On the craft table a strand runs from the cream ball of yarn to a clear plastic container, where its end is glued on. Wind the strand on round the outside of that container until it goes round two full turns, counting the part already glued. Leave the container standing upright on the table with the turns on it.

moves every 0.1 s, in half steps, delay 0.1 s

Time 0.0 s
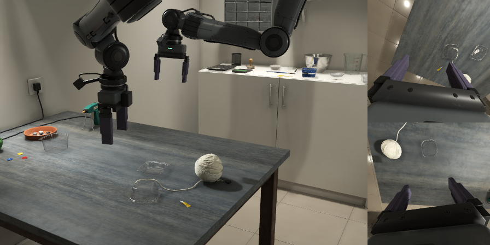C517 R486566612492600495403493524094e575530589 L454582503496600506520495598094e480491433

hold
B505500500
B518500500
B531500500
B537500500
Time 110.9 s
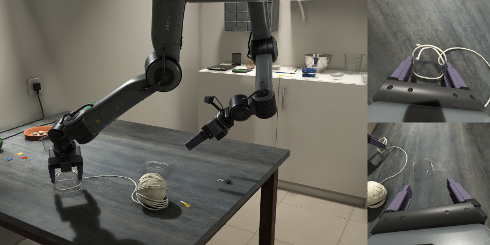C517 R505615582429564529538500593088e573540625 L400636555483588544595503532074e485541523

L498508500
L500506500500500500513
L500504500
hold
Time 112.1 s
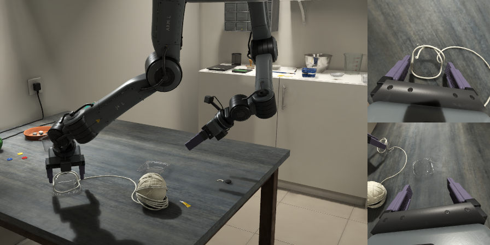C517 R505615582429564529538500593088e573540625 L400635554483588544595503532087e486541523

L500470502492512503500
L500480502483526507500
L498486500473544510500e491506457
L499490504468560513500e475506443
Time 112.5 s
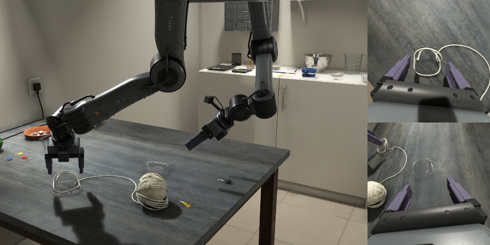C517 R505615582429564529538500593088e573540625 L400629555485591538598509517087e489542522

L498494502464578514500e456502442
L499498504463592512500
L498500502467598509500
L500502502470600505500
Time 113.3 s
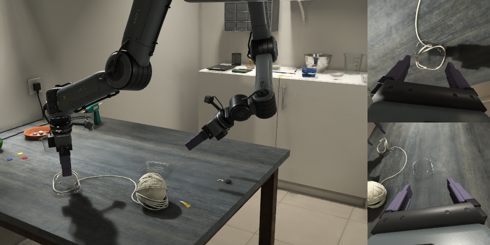C517 R505615582429564529538500593088e573540625 L400628556498600503527503404087e465538505

L502500502496600499500
L500500500498600498500
L498500500500600500497
L500500500500600500500
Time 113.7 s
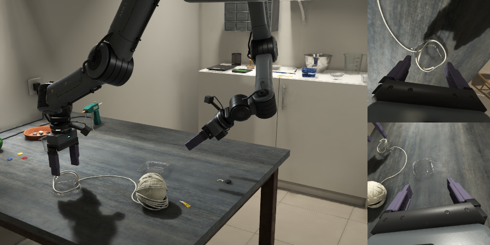C517 R505615582429564529538500593088e573540625 L399628556499600500443500418081e451532502

L502500500500600498497
L500500502500600498500
L498498502500600500500
L500500500500600500500
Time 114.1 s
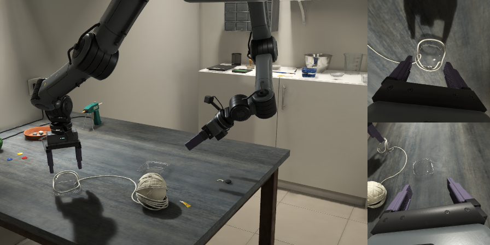C517 R505615582429564529538500593088e573540625 L400628556500600500402500481078e443527501

L502500500500600500500
L500500500500600500500
L500500500500602500500
L498500500500600500500
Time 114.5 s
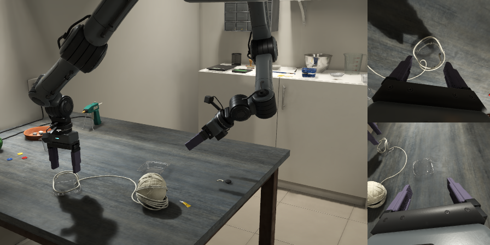C517 R505615582429564529538500593088e573540625 L400629556500600500412500548078e438524501

L500498500500586498500
L500498500500572498500
L500500500500554500500
L500500500500538500500
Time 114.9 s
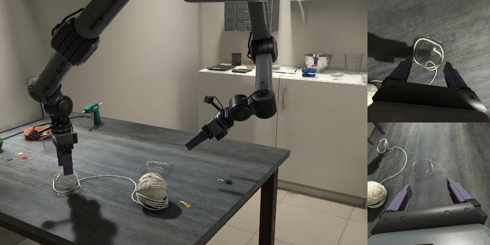C517 R505615582429564529538500593088e573540625 L400628556500600500457500590078e433519502

L500500502500520500500
hold
hold
hold
L495506495500502500497
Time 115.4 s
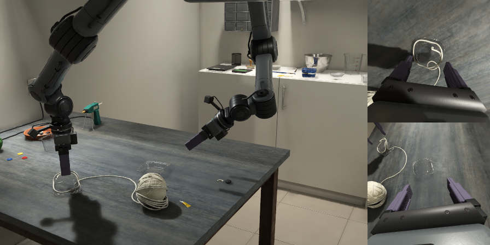C517 R505615582429564529538500593088e573540625 L400628556500600500469500595078e432518502

L492512489502506500500
L494514491
L499516494
L500514500
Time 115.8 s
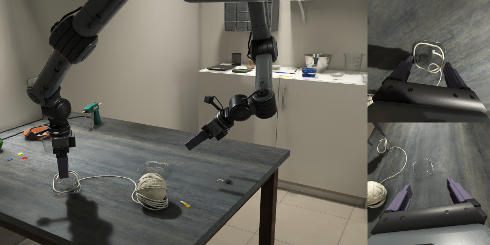C517 R505615582429564529538500593088e573540625 L398631554500600500471500596075e432518503

L500512500
L498510500
L498508502
L499508504
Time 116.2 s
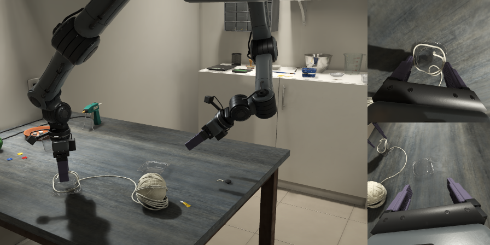C517 R505615582429564529538500593088e573540625 L398634554500600500471500596075e433519505

L500512502
L500514502
L502518502
L504522499
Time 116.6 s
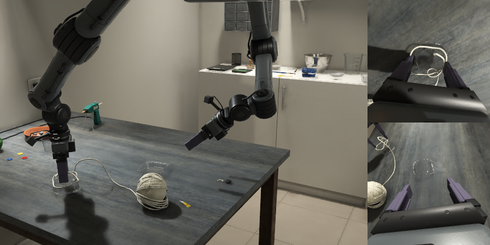C517 R505615582429564529538500593088e573540625 L398635556500600502471498596075e433519507

L506528497
L503516504498500500497
L500512500
L500508498498500500508
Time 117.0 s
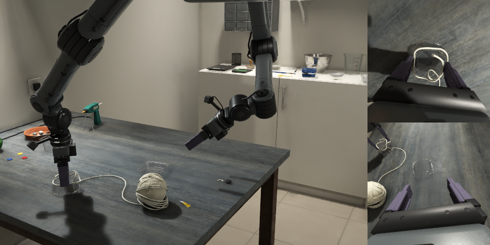C517 R505615582429564529538500593088e573540625 L398639556500600501471499596077e435521512

hold
hold
L501502496498500500507
L502500500500500500500
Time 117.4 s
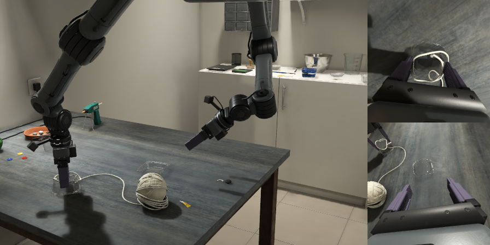C517 R505615582429564529538500593088e573540625 L398640556500600500471500596076e435521513

hold
hold
hold
hold
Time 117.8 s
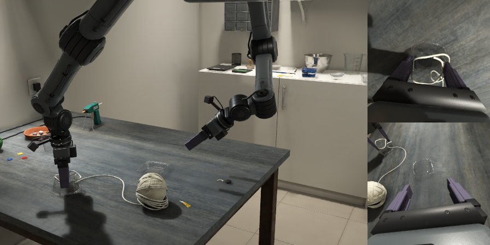C517 R505615582429564529538500593088e573540625 L398639556500600500471500596075e435521512

hold
hold
L500500502500500500507
hold
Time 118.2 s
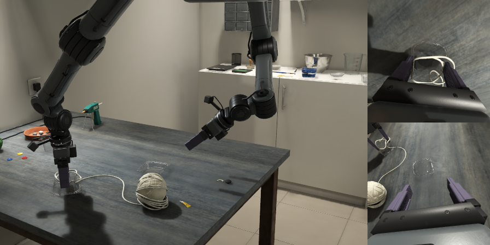C517 R505615582429564529538500593088e573540625 L398639556500600500471500596075e435521513

hold
hold
hold
hold
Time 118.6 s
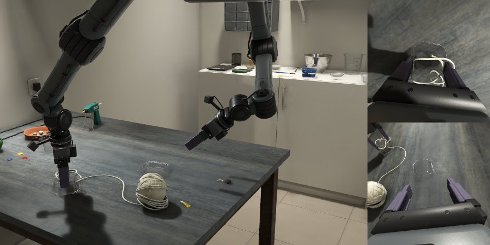C517 R505615582429564529538500593088e573540625 L398639556500600500471500596074e435521513

hold
hold
hold
hold
hold
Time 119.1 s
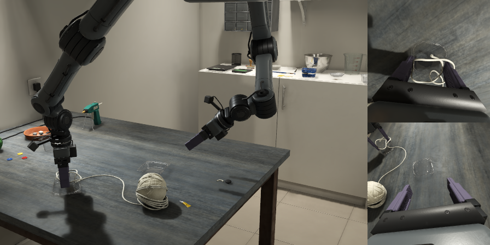C517 R505615582429564529538500593088e573540625 L398639556500600500471500596074e435521513

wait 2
L505500491
L513500482
L523500466
L530498457
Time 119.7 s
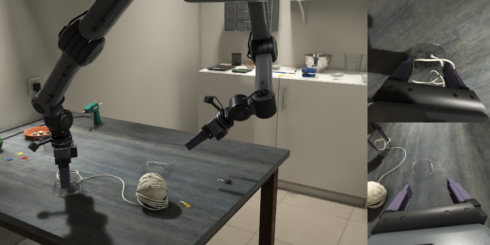C517 R505615582429564529538500593088e573540625 L399639554500600500471500596074e435521509

L534498448
L538500445
L538502447
L535502454
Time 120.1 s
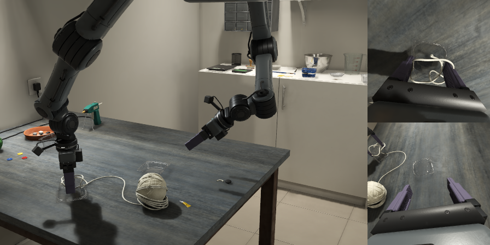C517 R505615582429564529538500593088e573540625 L407639543500600500471500596074e437521494

L525502466
L515502477500500500510
L508502489500500500506
hold
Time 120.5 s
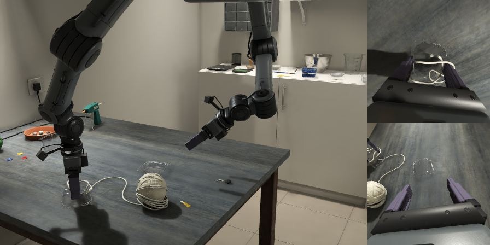C517 R505615582429564529538500593088e573540625 L413639535500600500471500596074e439520484

hold
hold
hold
hold
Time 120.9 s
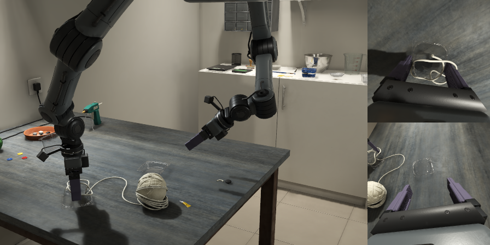C517 R505615582429564529538500593088e573540625 L413640535500600500471500596081e439520484

hold
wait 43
L499498496496500499500
L499496494491500497500
L499494496485500494500
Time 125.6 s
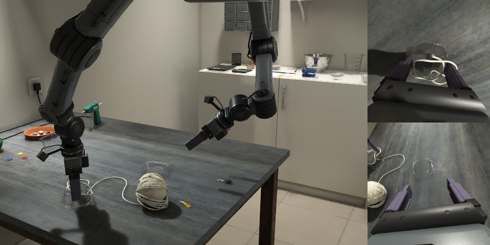C517 R505615582429564529538500593088e573540625 L413639534500600498471502596081e438520485

L500492498477500494500
L498490502472500492500
L499490504470500491500
L499490504472500492500
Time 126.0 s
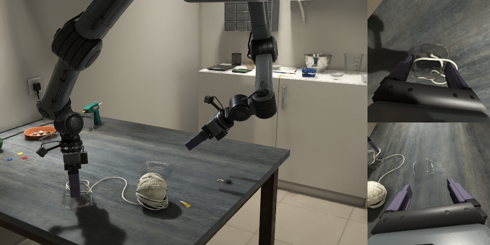C517 R505615582429564529538500593088e573540625 L413638534505598483471517594081e437521495

L500492502477500494500
L500494500483500495500
L500496502489502496500
L500498500
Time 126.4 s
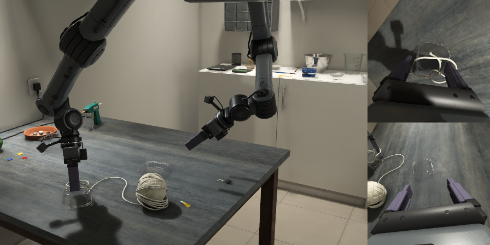C517 R505615582429564529538500593088e573540625 L413636535510594467473535590081e436522511

L502500498498500500500
L500500498
hold
L500500500500500500497
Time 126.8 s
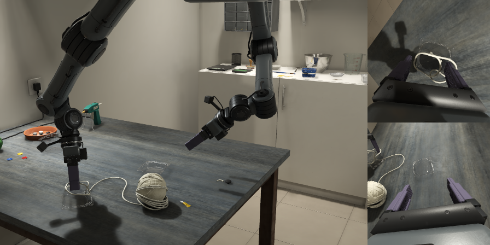C517 R505615582429564529538500593088e573540625 L413636534511593464474537589081e436522513

L499498496504500501500
L501496496509498503500
L500496498513498504500
L500498502515500504500
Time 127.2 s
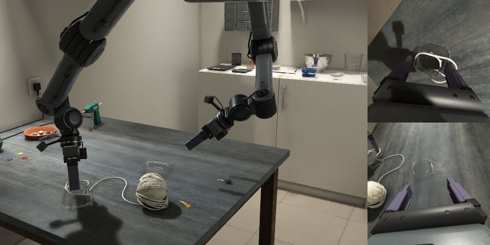C517 R505615582429564529538500593088e573540625 L413635534509594468472533590078e435521506

L498500502517500505497
L501502504519500505500
L500502502519500505500
L500504502517500503500
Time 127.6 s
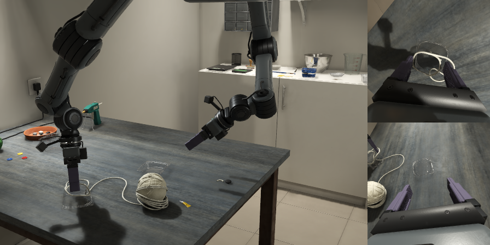C517 R505615582429564529538500593088e573540625 L413635535506598479471522593075e436521497

L498506502515500504500
L500508500511500504500
L502508498510500502500
L502508498509500503500
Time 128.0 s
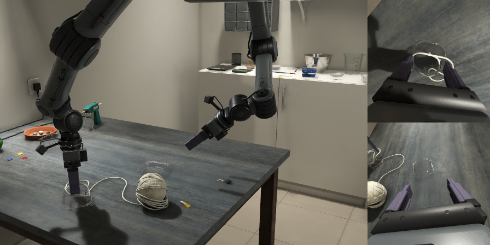C517 R505615582429564529538500593088e573540625 L413637535503600491471509595075e437520488

L500508498509500503500
L500510498509500503500
L501510496509500503497
L502508498506500501490
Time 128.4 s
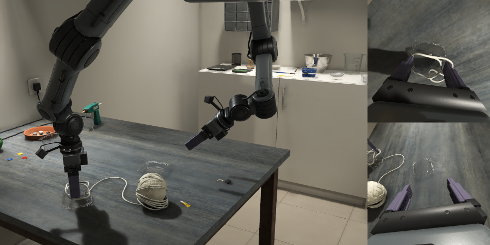C517 R505615582429564529538500593088e573540625 L413639534501600497471503596075e438520484

L500504498504500501490
L500502498502500502490
hold
L500502500500500500497
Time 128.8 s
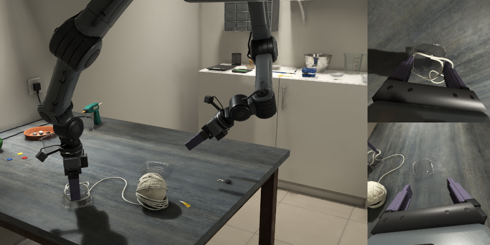C517 R505615582429564529538500593088e573540625 L413639534500600500471500596073e439520483

L500500502500500500497
hold
hold
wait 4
R497498505496498501497 L500496500
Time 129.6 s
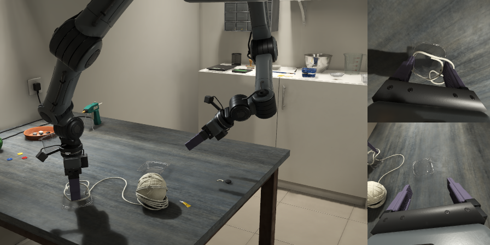C517 R505615582429564529538500593088e573540625 L413639534500600500471500596071e439520483

R494494511494496503500e512492526 L500490500
R491490518491494506500e524486539 L500482502
R487488520487490506500e526482551 L502476502
R482484525483488507497e522476565 L505472503504504497500
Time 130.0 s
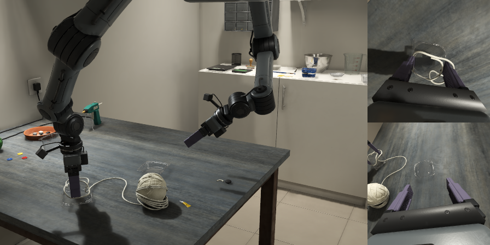C517 R504614585427564523534506594085e575539630 L413636534500600500471500596071e438519482

R478480530481486509500e512472577 L506468509507508495500
R474480530479484509497 L510460513513512492500
R474480530475484510500 L513456518521516491500
R474478528475484510497 L515456518527520490500
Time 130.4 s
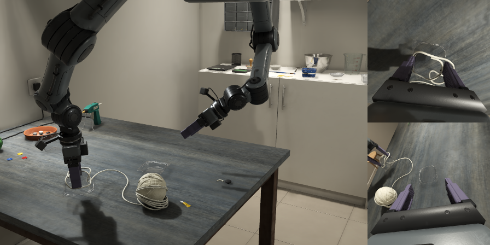C517 R499609591421561505523522595079e578533646 L415628537504600508478493597071e437515477

R474480526475482508500 L518458522529522489500
R473480522475482508497 L520456525531524491500
R473480522477482508500 L521456531535526492500
R473480518477482506497 L523456531539526492500
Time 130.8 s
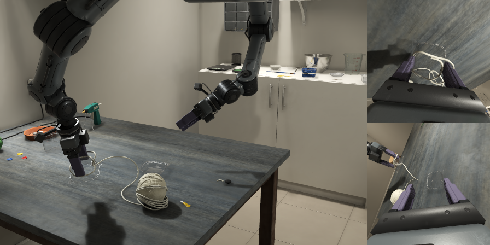C517 R492604597418554481507543590073e575522665 L420617543516593532496468595071e437509467

R473482518475482506500 L525458530541526493500
R472482517475482506497 L526458534542526495500
R474482512477482506500 L528458536544524497500
R471482511476482504497 L530460538546524499500
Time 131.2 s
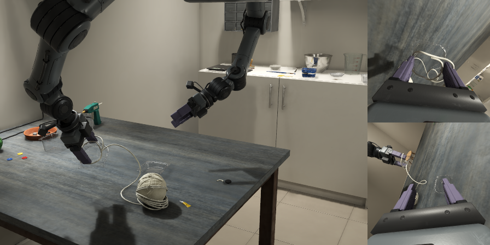C517 R487601600420546462495558582067e573517672 L425609550526581553511443582071e438506463

R471484509476482504500 L532462537547524501500
R471484509476480504497 L531462542549520502500
R470484505476480504500 L533464541549518502500
R470484503476480504497 L533466541547516503500
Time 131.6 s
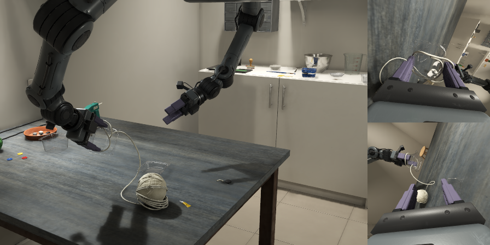C517 R479596602426534441481573566061e566513676 L433599559537554575525416548071e440508462

R472486500476480502500 L533466543547514505500
R469486499478480501497 L535470545546512507500
R469486497478480501500 L537474545544508507500
R469488495478480501497 L535476545541506506500
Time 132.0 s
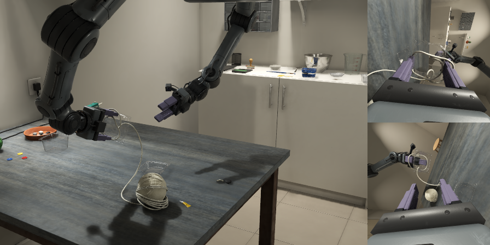C517 R473593602436521426471583548055e558514676 L440592569543528586532406514071e443514466

R470488492478480501500 L535478545537506506500
R470488491480480501497 L533482543531504505500
R472490490482482501500 L528488538525502504500
R476492492484484501497 L525492530519500503500
